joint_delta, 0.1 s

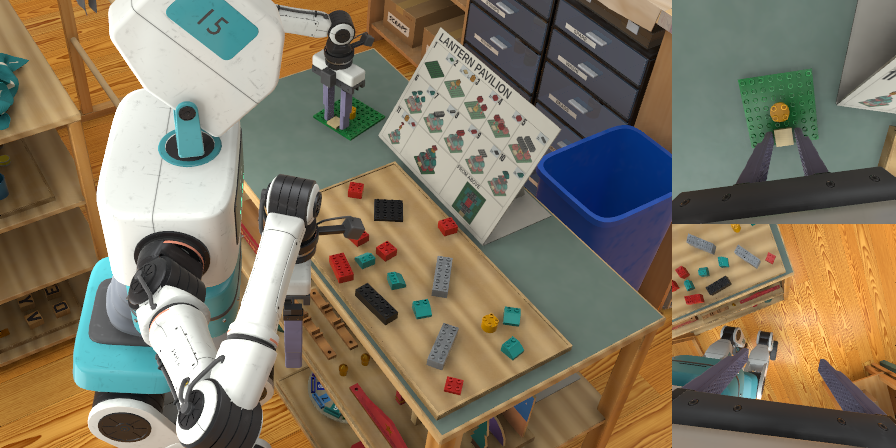R joints 130 68 -81 132 -45 111 -106, 239 -260 1063, 0 0 -100, 0 -100 0, 128. L joints 95 93 -110 85 91 -75 36, 336 616 768, 0 0 -100, 71 -70 0, 40. Torso joints 284. Base. Camera 251 -1136 2146, 4 71 -70, 100 -2 3

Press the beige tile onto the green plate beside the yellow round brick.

L504506509507496487502506
